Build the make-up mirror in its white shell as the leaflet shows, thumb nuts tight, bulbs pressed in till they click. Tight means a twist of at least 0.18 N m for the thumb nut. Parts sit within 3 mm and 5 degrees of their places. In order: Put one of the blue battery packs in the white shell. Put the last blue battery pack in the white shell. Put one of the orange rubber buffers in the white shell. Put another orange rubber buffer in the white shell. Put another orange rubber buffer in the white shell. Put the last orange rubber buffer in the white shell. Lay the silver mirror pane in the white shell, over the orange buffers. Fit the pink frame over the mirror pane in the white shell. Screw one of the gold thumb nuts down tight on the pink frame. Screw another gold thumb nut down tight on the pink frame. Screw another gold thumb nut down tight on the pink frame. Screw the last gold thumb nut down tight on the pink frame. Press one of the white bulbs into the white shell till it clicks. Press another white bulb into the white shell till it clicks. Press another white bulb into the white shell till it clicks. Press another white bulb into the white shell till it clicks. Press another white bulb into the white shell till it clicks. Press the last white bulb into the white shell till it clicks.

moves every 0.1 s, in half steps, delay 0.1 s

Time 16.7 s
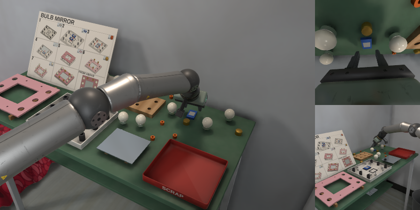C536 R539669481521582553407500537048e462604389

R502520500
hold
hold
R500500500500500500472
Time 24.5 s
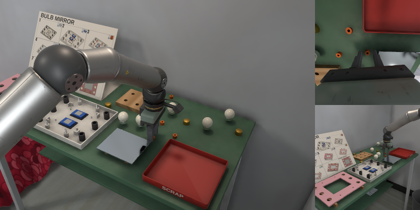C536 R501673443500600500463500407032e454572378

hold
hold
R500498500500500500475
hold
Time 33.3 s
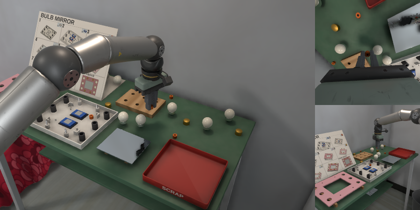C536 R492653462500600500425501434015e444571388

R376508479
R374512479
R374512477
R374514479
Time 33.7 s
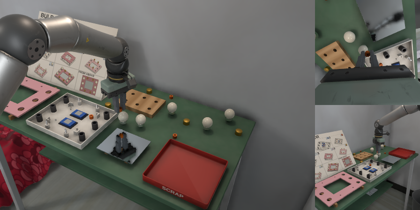C536 R464656457500600500425501434015e430556383

R374514479
R378518480
R398526482
R423532487
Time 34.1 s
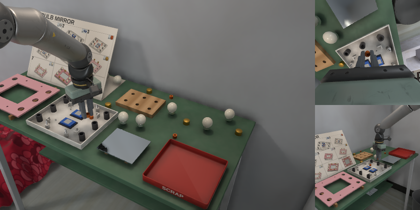C536 R437660452500600500425500434015e419549380

R457522493
hold
hold
hold
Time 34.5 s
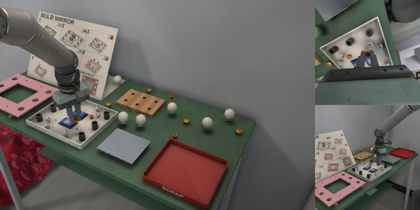C536 R432663451500600500425500434015e417548381

hold
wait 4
R500520500
R500536500
R500536500
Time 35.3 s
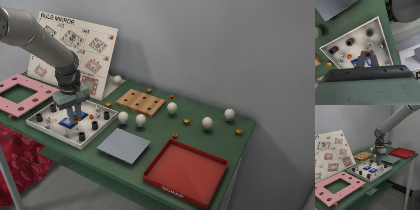C536 R432666451500600500425500434015e418550383

R498528500
R500522502
R500518500
R500510500
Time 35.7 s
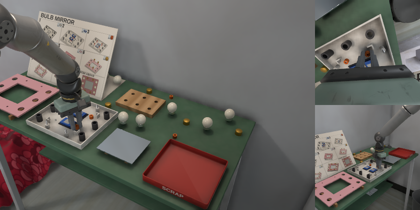C536 R432672451500600500425500434015e419552385

hold
hold
R500500500500500500514
R500500500500500500508
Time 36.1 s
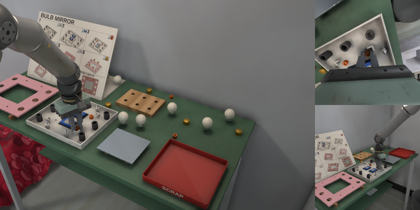C536 R432673451500600500425500434019e419553386

hold
hold
R500496500
R500484500
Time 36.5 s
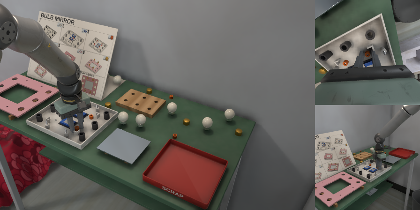C536 R432672451500600500425500434023e419552386

R504470499500502500509
R529454496
R560446488500502500500
R592462481500504500500
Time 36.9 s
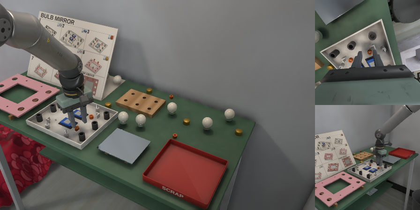C536 R439663450500600500424500435032e420549380

R615486480500504500500
R627500478500506500500
R626504476
R625504478500504500500
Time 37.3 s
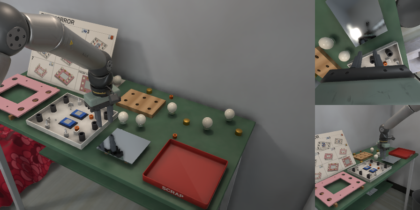C536 R466661445500600500422500437032e432553378

R627504482500506500500
R627504491
R627504499500504498500
R627506507500506498500
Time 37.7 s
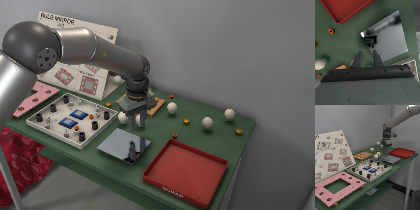C536 R494662443500600500420500440032e445563379

R624508513
R610510513500504500500
R587510513
R550508507500502498500
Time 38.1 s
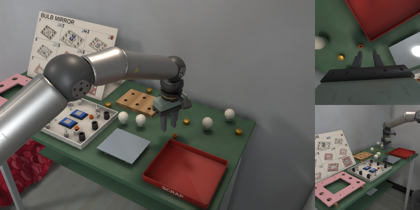C536 R518664446499600500418499443032e457583383

hold
R500498502
hold
hold
hold
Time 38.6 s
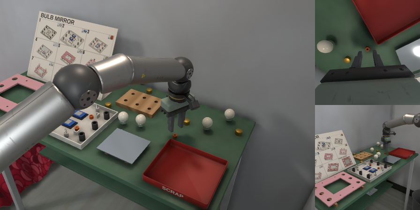C536 R520664446500600500418500443032e458585384

hold
R500524500
R500546500
R500548500
R500534500
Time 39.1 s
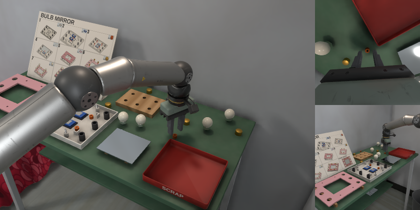C536 R520671446500600500418500443032e459587385

R500520500
hold
hold
R500498500500500500475
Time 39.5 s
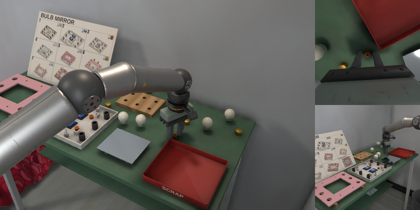C536 R520674446500600500418500443032e460589385

hold
hold
hold
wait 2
R500492500
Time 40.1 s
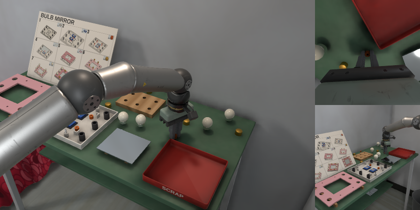C536 R520674446500600500418500443014e460588385

R500480500
R493450503
R480424508
R447416519
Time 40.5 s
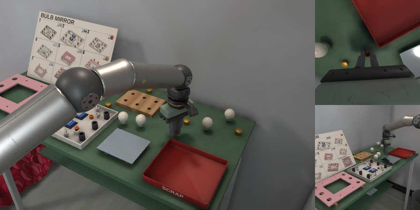C536 R519666447500600500418500443014e457583384

R416428529
R396454537
R385482539
R380502542
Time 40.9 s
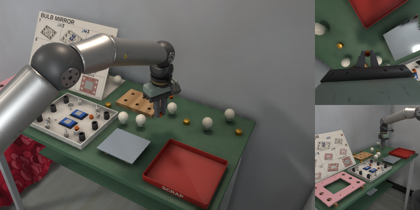C536 R500653453501600500418501443014e445568385

R380506542
R380510542
R380510542
R380508544
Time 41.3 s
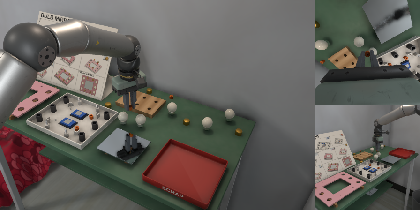C536 R473655462500600500418500443014e433562388

R380508544
R380510542
R380510542
R380512542
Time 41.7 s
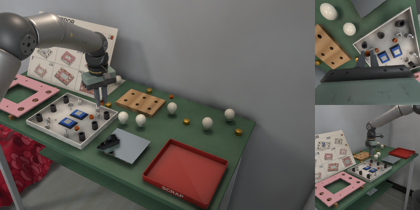C536 R446657472500600500418500443014e421561394

R385516541
R403524534
R425528527
R460520516
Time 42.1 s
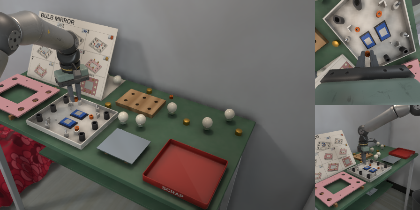C536 R422661480500600500418500443014e412563400

R487506505
hold
hold
hold
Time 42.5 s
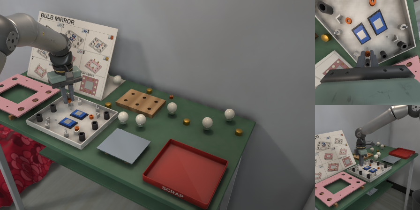C536 R419663481500600500418500443014e411564400

hold
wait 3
R500520500
R500536500
R500538500
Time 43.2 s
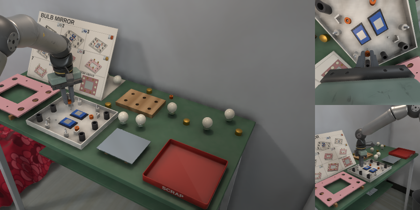C536 R419667481500600500418500443014e412566402

R500528500
R500522500
R500518500
hold
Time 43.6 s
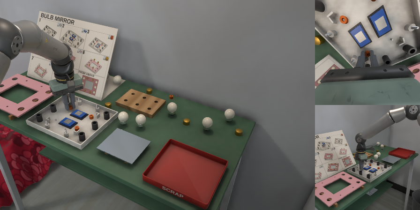C536 R419672481500600500418500443014e412568403

R500502500
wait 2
R500500500500500500514
R500500500500500500509
hold
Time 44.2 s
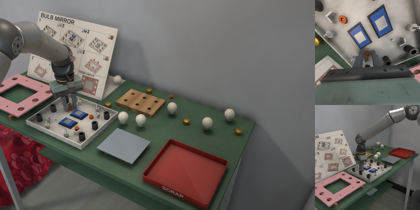C536 R419673481500600500418500443023e412568403

hold
R500492500
R500478500
R517460506505490497500
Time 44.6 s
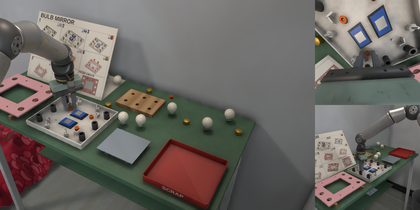C536 R419670481500600500418500443023e412567403

R548444514510468490500
R581448524512452482509
R610468532513444478500
R625486535513440476500
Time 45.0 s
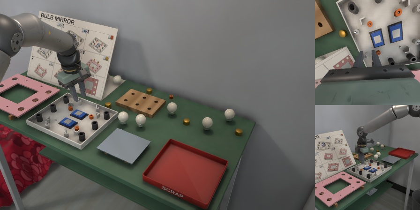C536 R435660486510599510441514420032e417564399

R631490537512440472500
R631492537509442469500
R629494536507442469500
R631494537505442466500
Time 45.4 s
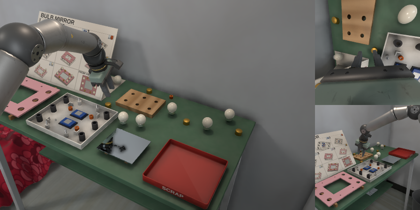C536 R464658494523594525488528405032e429570398

R629492536504444462500
R629492536502446462500
R631492537501446459500
R631496537499448457500
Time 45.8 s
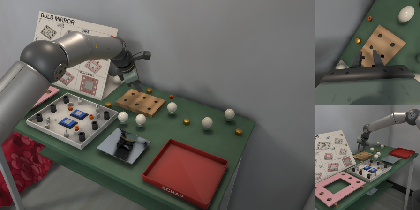C536 R494656503536585539536526410032e440582399

R627500538496450454500
R612516532495456456500
R587538525496462460500
R554538516496474471500
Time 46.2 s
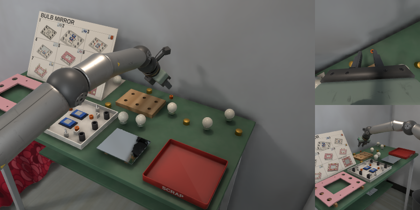C536 R518660509546573550570505428032e448601402

R521520509
R501504504501498496500
hold
hold
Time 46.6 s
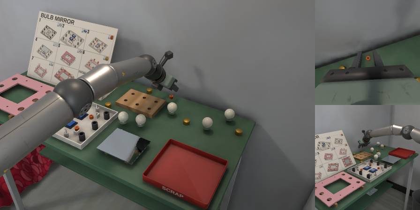C536 R521662510548571551573500432032e449605402

hold
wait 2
R500524500
R500546500
R500548502
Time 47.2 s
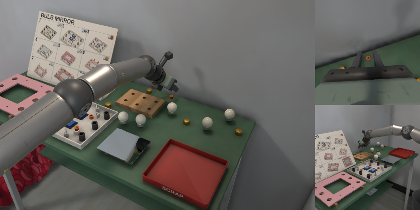C536 R520666510548571551573500432032e449607403

R500534500
R500520500
hold
hold
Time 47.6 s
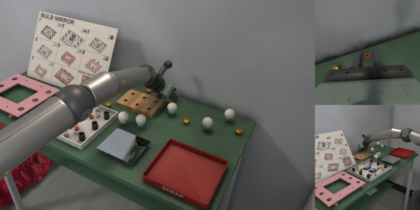C536 R521672510548571552573500432032e449610404

R500500500500500500475
hold
hold
hold
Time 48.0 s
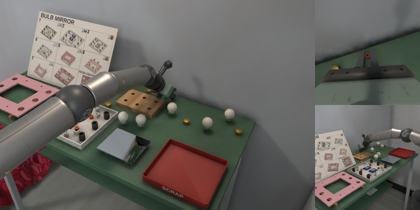C536 R521672510548571552573500432015e449610404

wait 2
R500492500
R494480499
R469460491500506502500
R440446485499514504500
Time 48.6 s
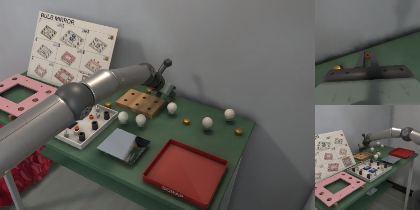C536 R518668510549571551572500430015e448603403

R407458476497518503500
R386482467495520503500
R375490465495522503500
R373494464497524503500
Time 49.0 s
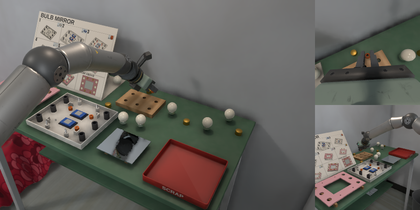C536 R494661503554573542561501421015e429579404

R373496464498522502500
R373496464496522501500
R373496462496522501500
R374496456498522500500
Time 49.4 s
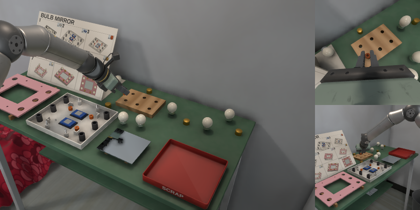C536 R466660495559574532547501412015e407567404

R376494451498522500500
R379494445498522500500
R383496438498522498500
R384496430499524496500
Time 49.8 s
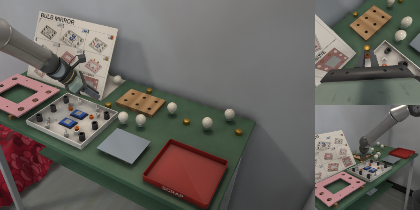C536 R440659482564573522532500405015e389559399

R387496428501522496500
R390498431501522496500
R404510440498520498500
R422522452498516498500
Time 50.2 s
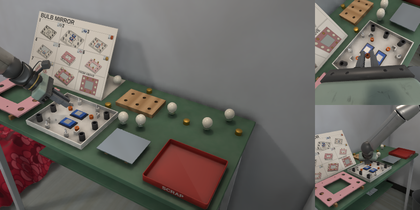C536 R417659467569571512517501401015e376555394

R456518474
R485506493
hold
hold
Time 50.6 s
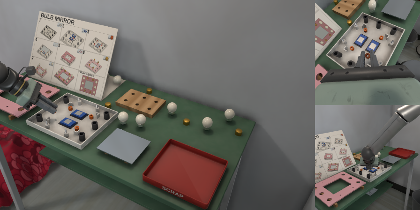C536 R411661463570571509513500401015e373556394

hold
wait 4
R500520500
R500538500
R500536502500502498500e484522517
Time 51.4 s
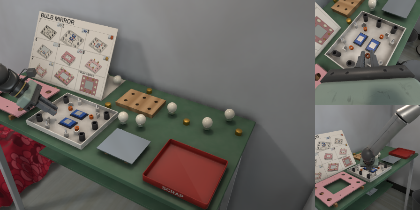C536 R411665464570571509513500401015e372558396

R500526500
R498522500500500500500
R500518500
R500510500
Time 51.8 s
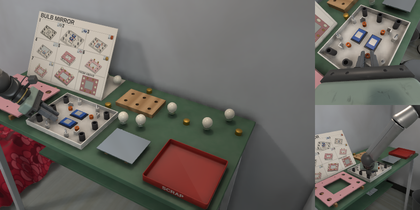C536 R411670464570571509512500401015e370561398

R500502500
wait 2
R500500500500500500514
R500500500500500500508
hold
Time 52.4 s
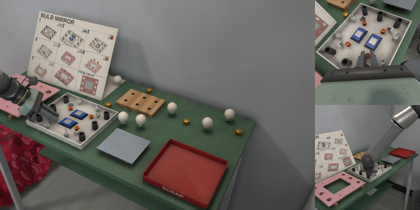C536 R411671464570571509512500401029e370562398

hold
R500494500
R500482500
R500470500
